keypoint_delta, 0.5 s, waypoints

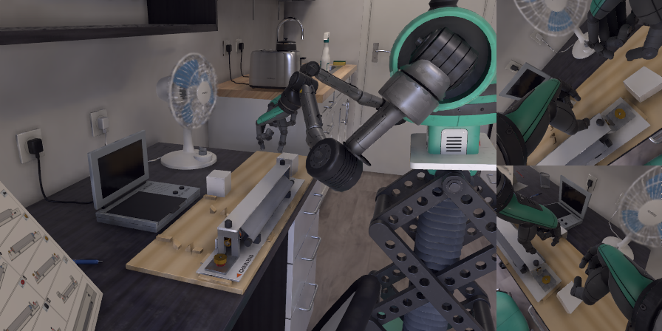R 108 340 1347, 4 94 -35, -100 1 -8, 9, tips 17 30 107, 18 65 108, 6 43 74, -10 40 66, -22 39 59. L 70 367 1229, 1 100 -2, 87 -2 -49, 27, tips 15 -18 125, 15 -76 125, 7 -43 74, -10 -40 66, -21 -39 59. Base. Camera 511, 0 33 94, 100 0 0

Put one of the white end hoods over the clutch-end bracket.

R500500500495500499504500500t500500501i499499500m500500500r500500500l501500500 L345549452522499505476499500t500514500i500487500m500500499r500499499l499500500 B500500500
